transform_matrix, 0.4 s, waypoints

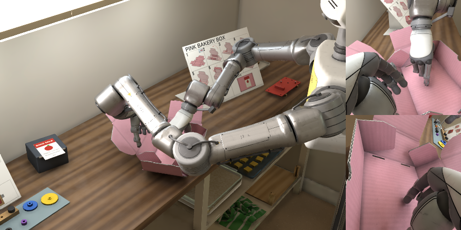R 573 -36 18, 0 0 -100, 50 87 0, 47, tips 12 8 134, 16 95 135, 7 47 79, -11 44 70. L 668 113 149, -33 0 -94, -6 100 2, 70, tips 11 -3 134, 25 -92 136, 7 -87 136, -11 -90 132. Base. Camera 223 1409 1063, 22 -83 -52, -96 -26 2
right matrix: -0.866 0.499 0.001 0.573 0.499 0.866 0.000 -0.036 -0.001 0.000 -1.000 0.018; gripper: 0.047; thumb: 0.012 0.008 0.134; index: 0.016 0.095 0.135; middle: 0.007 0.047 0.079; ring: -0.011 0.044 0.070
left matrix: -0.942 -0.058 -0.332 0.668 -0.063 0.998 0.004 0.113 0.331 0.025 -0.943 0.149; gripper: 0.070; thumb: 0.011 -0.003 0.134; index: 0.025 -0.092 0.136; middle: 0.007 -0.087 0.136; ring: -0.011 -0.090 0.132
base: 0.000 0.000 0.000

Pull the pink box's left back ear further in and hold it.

right matrix: -0.864 0.503 -0.007 0.571 0.503 0.864 -0.004 -0.039 0.004 -0.007 -1.000 0.004; gripper: 0.051; thumb: 0.010 0.005 0.134; index: 0.016 0.097 0.135
left matrix: -0.941 -0.058 -0.333 0.664 -0.062 0.998 0.004 0.113 0.332 0.024 -0.943 0.138; gripper: 0.042; thumb: 0.014 -0.019 0.134; index: 0.025 -0.077 0.135; middle: 0.007 -0.076 0.136; ring: -0.011 -0.078 0.132
